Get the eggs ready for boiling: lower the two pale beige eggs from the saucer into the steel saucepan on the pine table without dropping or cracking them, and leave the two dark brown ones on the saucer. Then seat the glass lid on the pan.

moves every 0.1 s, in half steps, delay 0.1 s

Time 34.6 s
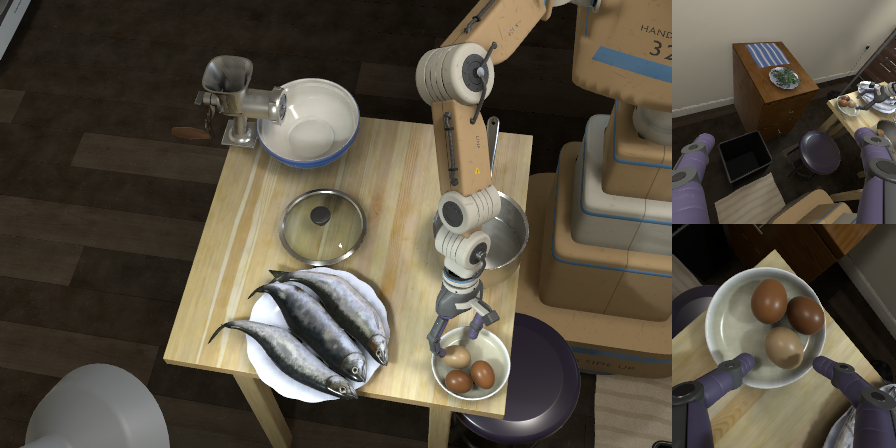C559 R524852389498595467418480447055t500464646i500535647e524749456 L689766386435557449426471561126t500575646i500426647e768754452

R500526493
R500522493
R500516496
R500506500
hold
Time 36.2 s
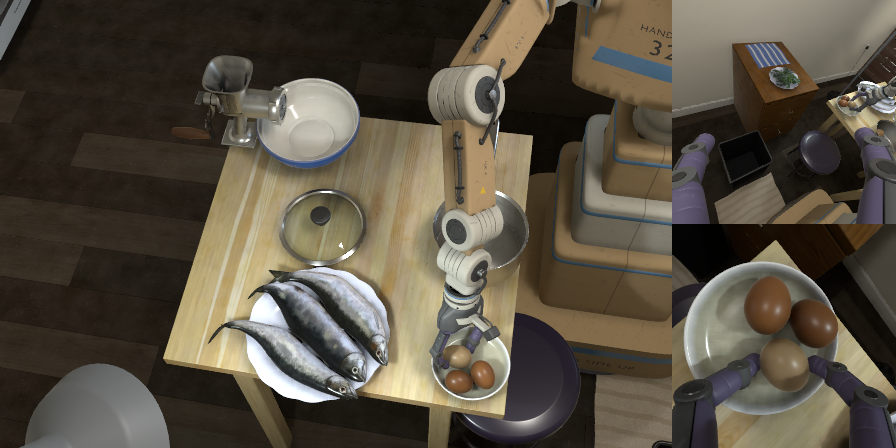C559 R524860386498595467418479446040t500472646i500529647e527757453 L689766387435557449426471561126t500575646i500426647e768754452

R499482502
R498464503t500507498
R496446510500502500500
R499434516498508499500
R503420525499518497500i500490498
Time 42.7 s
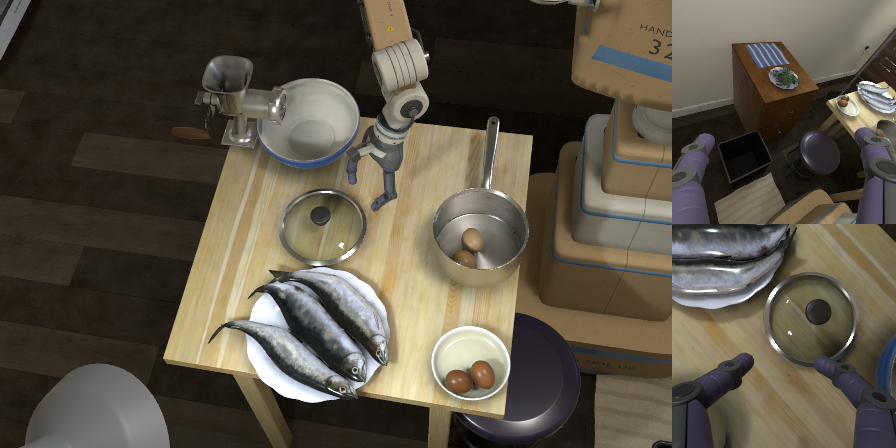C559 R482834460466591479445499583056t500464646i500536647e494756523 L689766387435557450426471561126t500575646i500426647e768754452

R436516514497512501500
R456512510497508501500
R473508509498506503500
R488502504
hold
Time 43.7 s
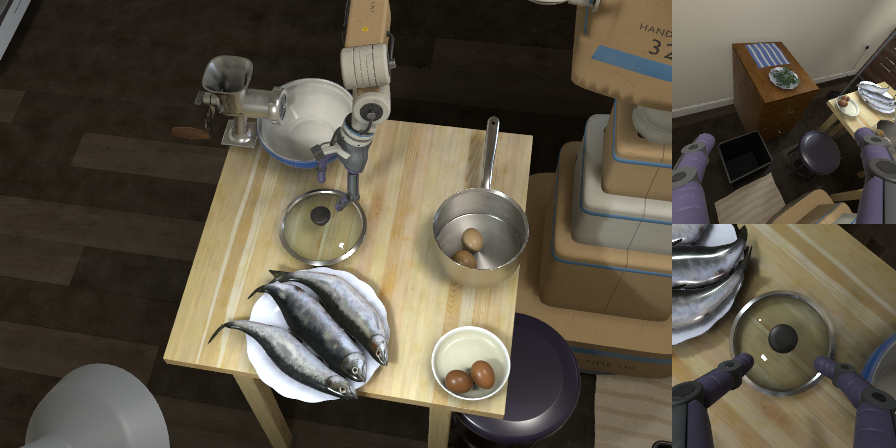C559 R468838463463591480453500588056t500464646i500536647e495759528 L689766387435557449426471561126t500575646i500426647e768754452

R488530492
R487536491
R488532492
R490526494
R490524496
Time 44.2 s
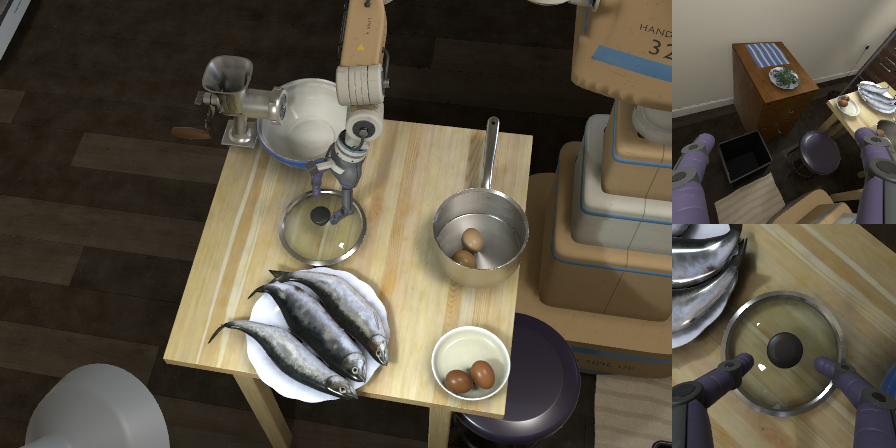C559 R465847460463591481453500588056t500464646i500536647e494757523 L689766387435557449426471561126t500575646i500426647e768754452

R490524496
R492522497
R492516497
R497506498e502506497
Le500498500
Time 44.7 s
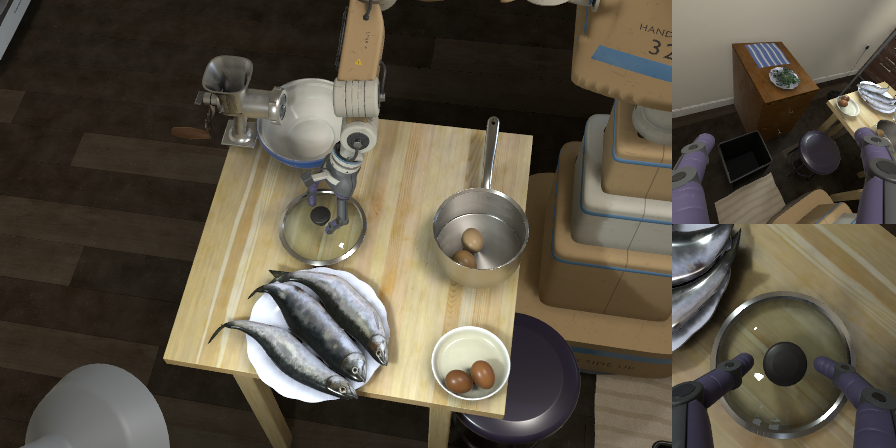C559 R462853459463591480453500588056t500464646i500536647e494757518 L689766387436557449426471561126t500575646i500426647e768754452

hold
R500496500
hold
Rt500505500i500495500
hold
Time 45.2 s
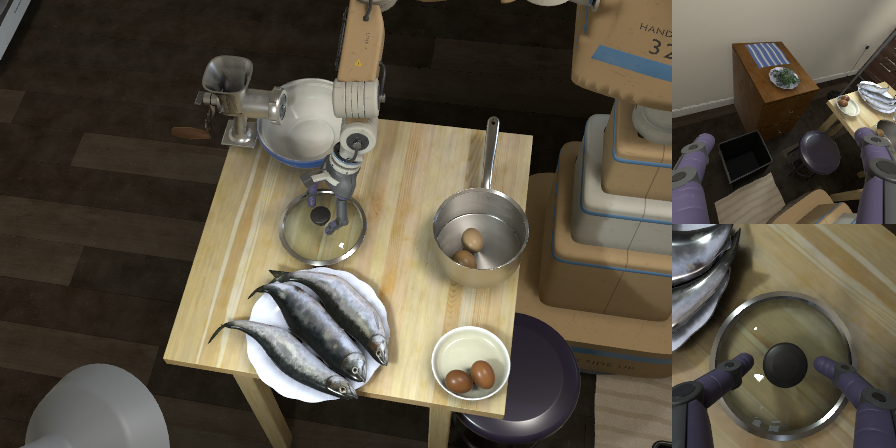C559 R462854459463591480453500588055t500464646i500536647e494757517 L689766387435557449426471561126t500575646i500426647e768753452

Rt500505500i500495500
Rt500505500i500495500
Rt500505500i500495500
Rt500505500i500495500
Rt500505500i500495500
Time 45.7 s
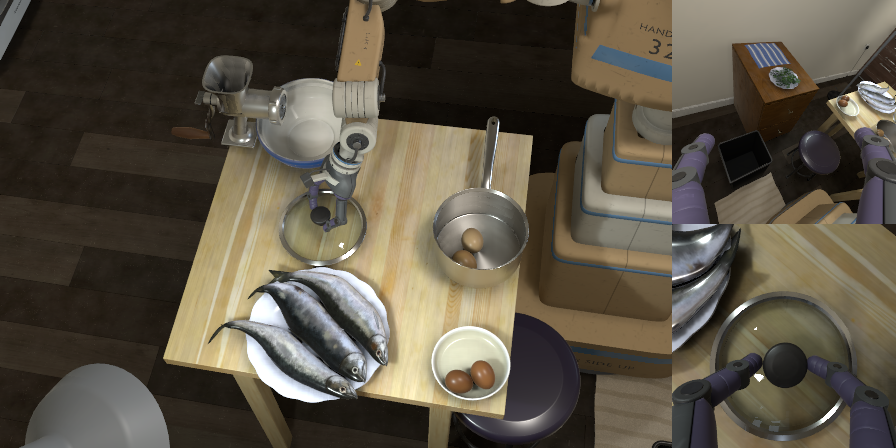C559 R462854459463591480453500588039t500472646i500528647e494757518 L689766387435557449426471561126t500575646i500426647e768754452

Rt500502500i500499500
Rt500507498i500489497
Rt500514495i500478492
R502494501t500520493i500470488
R504480500t500519493
R506464502t500520493i500471489
R507448500
R507432500500502500500
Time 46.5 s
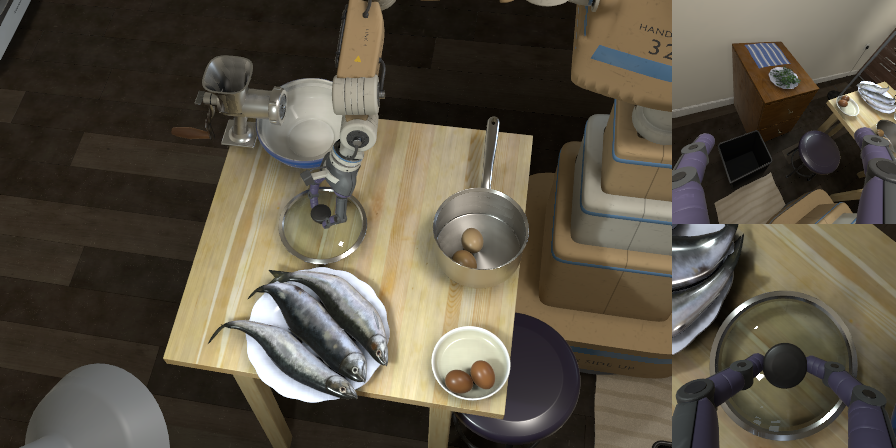C559 R463851459463591480453500588034t500475646i500526646e494757519 L689766387435557449426471561126t500575646i500426647e768753452

R510416499500506500500
R512408500500508500500
R518426497500508500500
R524452496501508498500
R527466496503506499500
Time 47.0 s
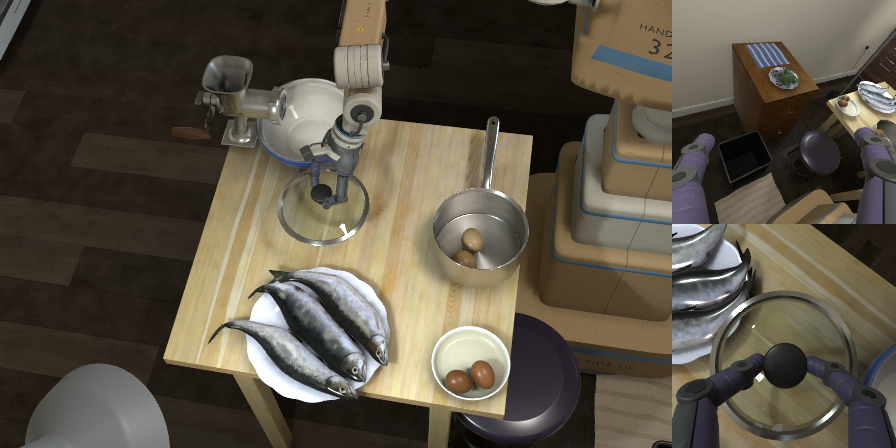C559 R465832459462591481457501590034t500476646i500526646e494756523 L689766387435557449426471561126t500575646i500426647e768753452

R527468496502504501500
R529468495500504500500
R536472492500506500500
R553482491500508500500
R569488489500510500500
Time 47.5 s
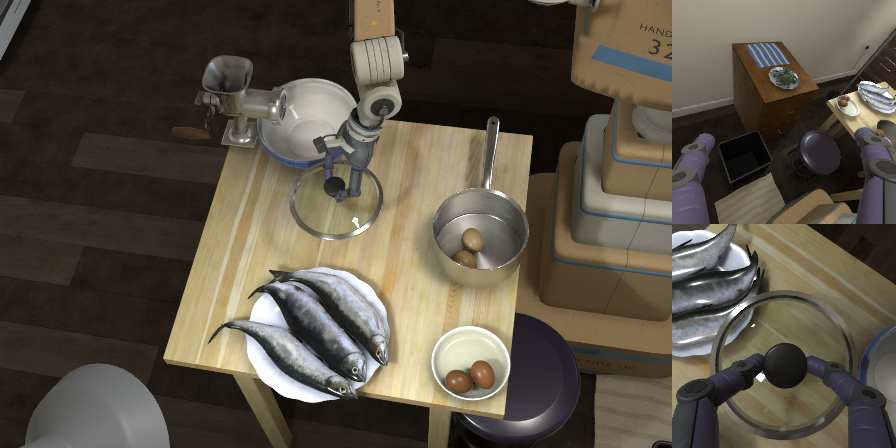C559 R473824457461591483461501592034t500476646i500526646e494753519 L689766387435557449426471561126t500575646i500426647e768753452

R580488487500510500500
R596494483503510499500e519436408
R610496480501512498500e533424388
R612496481501514498500
R612496481501514498500
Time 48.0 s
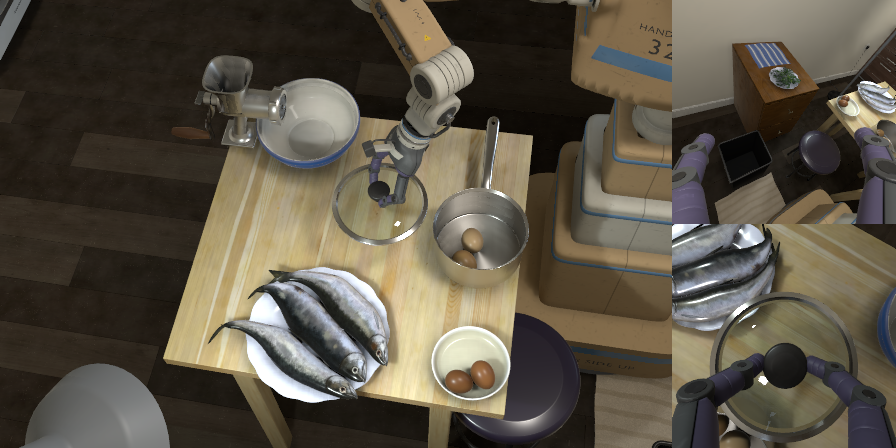C559 R495823452459590487470500595034t500476646i500526646e497738500 L689766387436557449426471561126t500575646i500426647e768754452

R614498480501512498500e577450379
R613500482499510497500e591456387
R611502483499510497500e597464400
R603506483502508497500e600474414
R584506487502506497500e585488438
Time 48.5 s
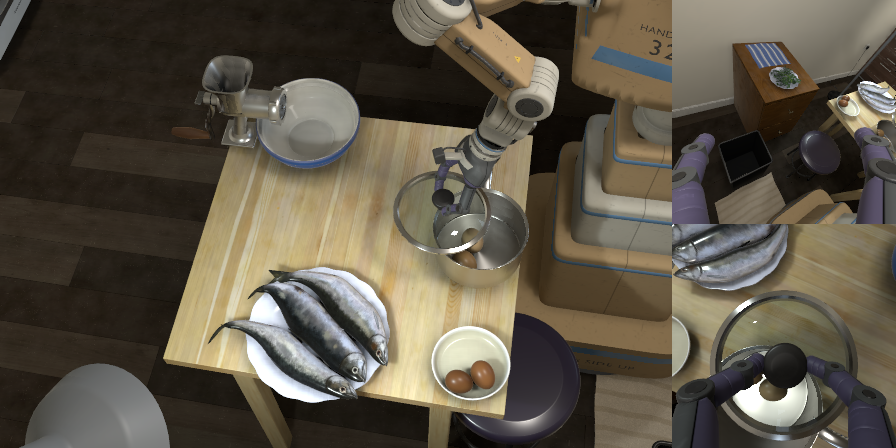C559 R524823446458590491481501598034t500476646i500526646e518725469 L689766387436557449426471561126t500575646i500426647e768753452

R563504490499506497500e559498459
R544504495499504497500e541502474
R525502497e521504485
R512498500
hold
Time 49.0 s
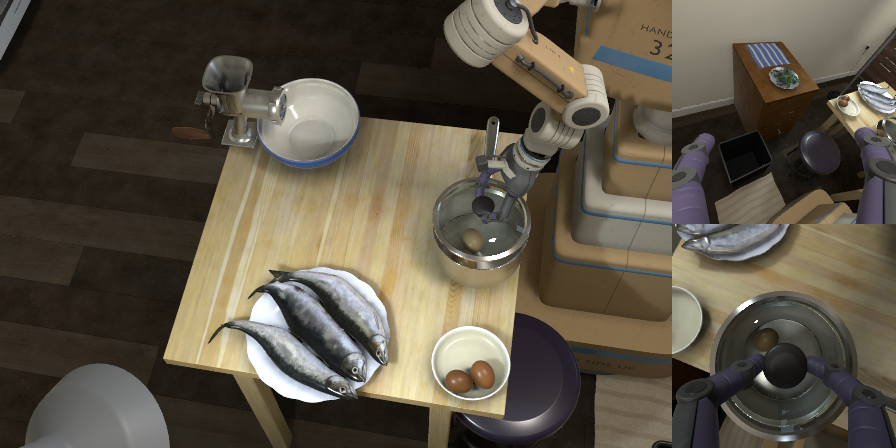C559 R539825443458591494486500599034t500476646i500526646e533724458 L689766386435557449426471561126t500575646i500426647e769754452

hold
R497508501
R496520502
R496522502
R497518501
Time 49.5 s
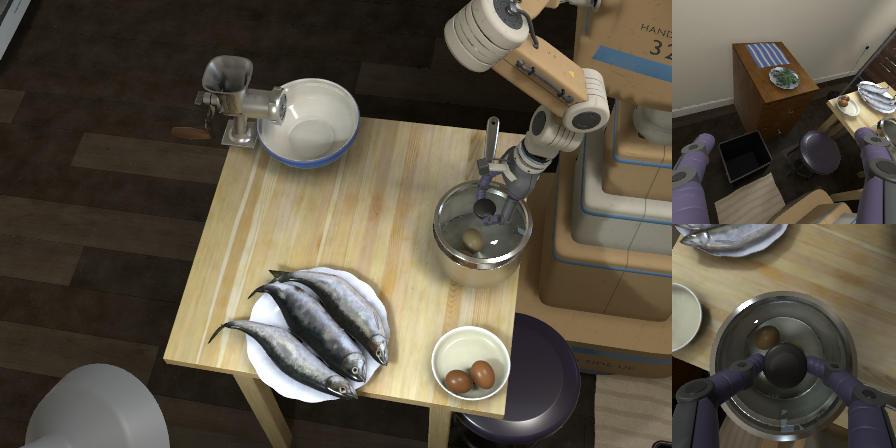C559 R539827443458591494485500599034t500476646i500526646e533726457 L689766387435557449426471561126t500575646i500426647e769754452

R499512502
R500510504
R500508504
R499508502
hold
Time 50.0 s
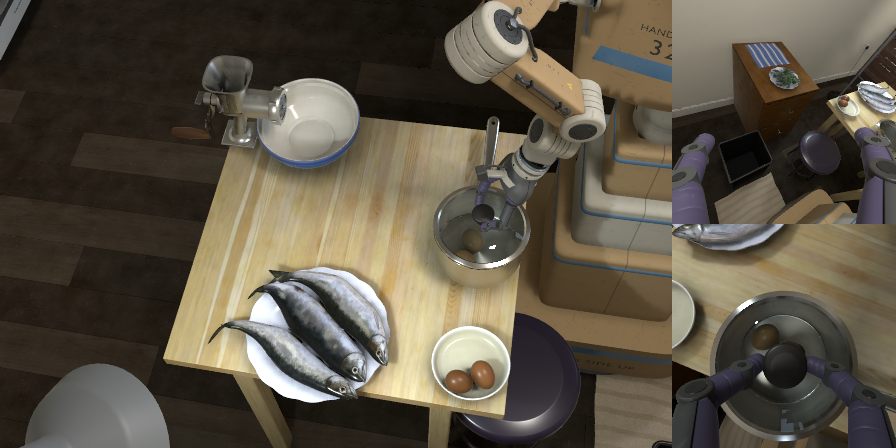C559 R539832443458591494485500599034t500476646i500526646e533730455 L689766387435557449426471561126t500575646i500426647e769754452

hold
R499502502t500515495i500478493
Rt500505498i500492498
Rt500499500i500501500
R499500502t500497500i500503500
R498496503t500495500i500504500
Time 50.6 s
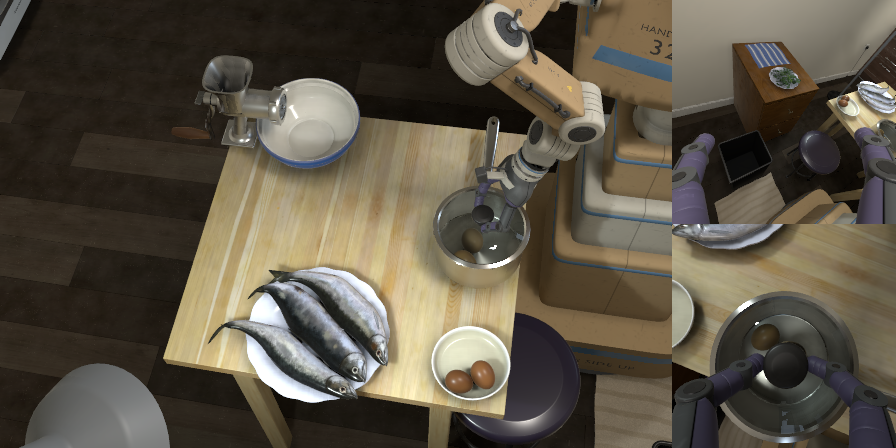C559 R539833443458591494485500599037t500475646i500528646e533730454 L689766387435557449426471561126t500575646i500426647e768754452

R500494504t500482500i500516500
R501490503t500481500i500517500
R503482502t500487500i500513500
R507468504
R510450506
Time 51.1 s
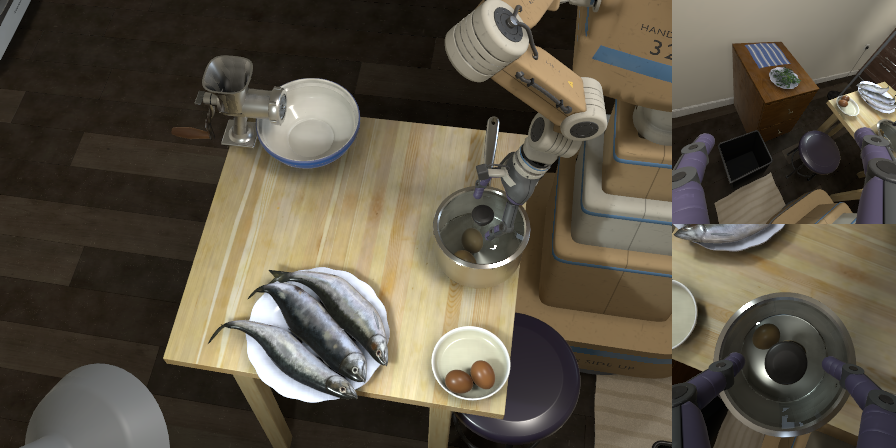C559 R539830443459591494485500599073t500455646i500545647e533729455 L689766386435557449426471561126t500575646i500426647e769754452

R514430504e513442525
R516416505e524420537
R517418506e524424541
R516424505e515440540
R510442504
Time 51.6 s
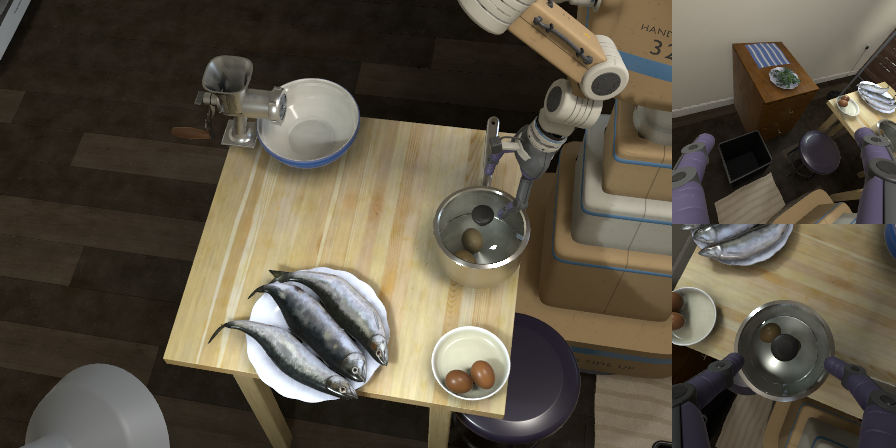C559 R544811444458591493485501599075t500454646i500546647e537712463 L690766387435557449426470561126t500575646i500426647e769753452

R505460503
R501478503
hold
R499498502
hold
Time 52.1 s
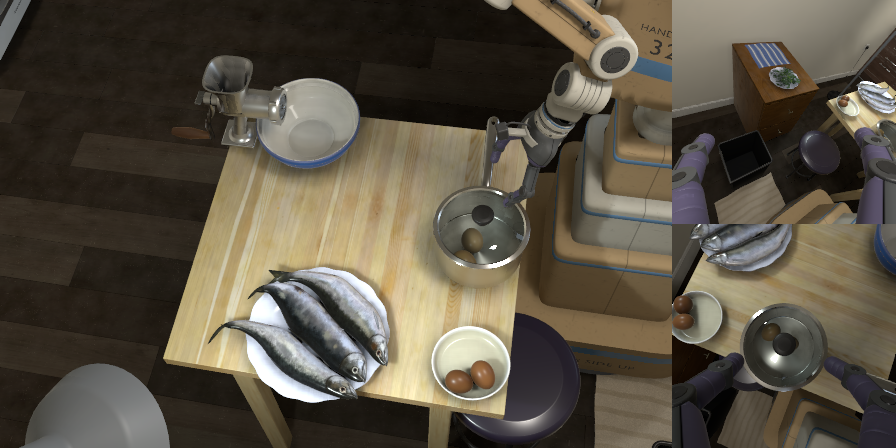C559 R545804444458591494485500599075t500454646i500546647e538706468 L689766386435557449426471561126t500575646i500426647e768754452

hold
hold
hold
hold
hold
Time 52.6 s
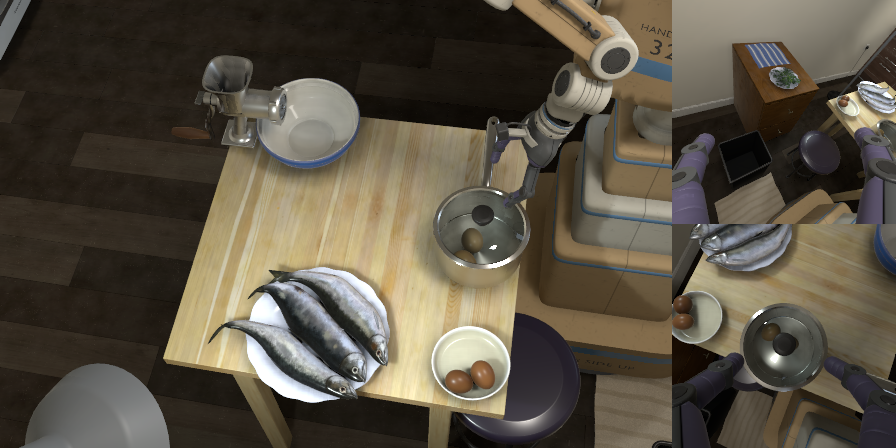C559 R545804444458591494485500599075t500454646i500546647e538706468 L689766387435557449426471561126t500575646i500426647e768754452

hold
hold
hold
hold
hold
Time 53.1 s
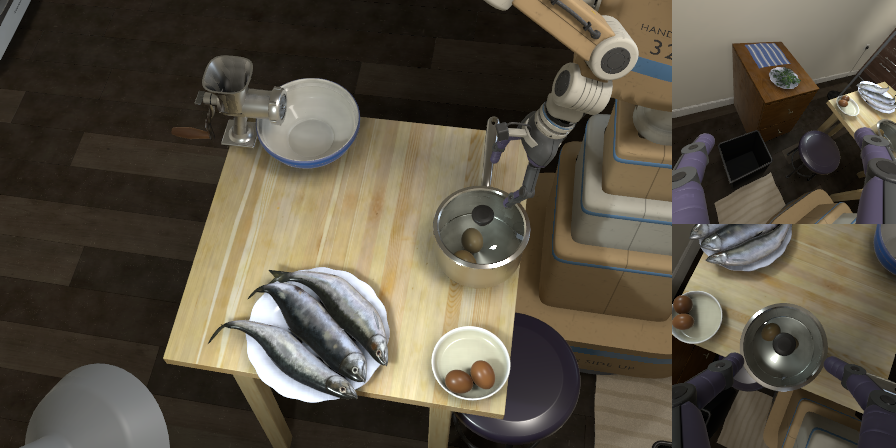C559 R545804444458591494485500599075t500454646i500546647e538706468 L689766387435557449426471561126t500575646i500426647e768754452

done
